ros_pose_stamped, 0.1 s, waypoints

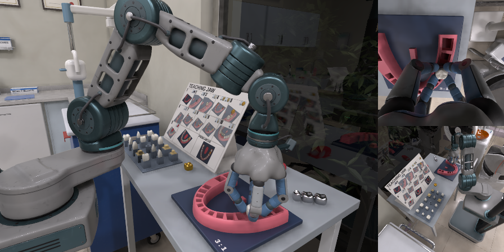R 478 -236 57, 0 4 -100, -69 -73 -3, 24, tips 0 -20 157, 21 0 157, 0 23 157, -21 0 157. Base. Camera 142 -542 383, 46 83 -30, 87 -49 0
pose: {position: {x: 0.4783, y: -0.2361, z: 0.0573}, orientation: {x: -0.929, y: 0.370, z: 0.005, w: 0.017}}
gripper: {position: 0.0235}
thumb: {thumb_x: 0.0000, thumb_y: -0.0198, thumb_z: 0.1572}
index: {index_x: 0.0213, index_y: 0.0000, index_z: 0.1570}
middle: {middle_x: 0.0000, middle_y: 0.0227, middle_z: 0.1569}
ring: {ring_x: -0.0213, ring_y: 0.0000, ring_z: 0.1570}
base: {forward: 0.0000, left: 0.0000, turn_left: 0.000}

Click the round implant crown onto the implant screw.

pose: {position: {x: 0.4781, y: -0.2360, z: 0.0578}, orientation: {x: -0.929, y: 0.371, z: 0.006, w: 0.014}}
gripper: {position: 0.0515}
thumb: {thumb_x: 0.0000, thumb_y: -0.0389, thumb_z: 0.1621}
index: {index_x: 0.0273, index_y: 0.0000, index_z: 0.1570}
middle: {middle_x: 0.0000, middle_y: 0.0338, middle_z: 0.1601}
ring: {ring_x: -0.0271, ring_y: 0.0000, ring_z: 0.1570}
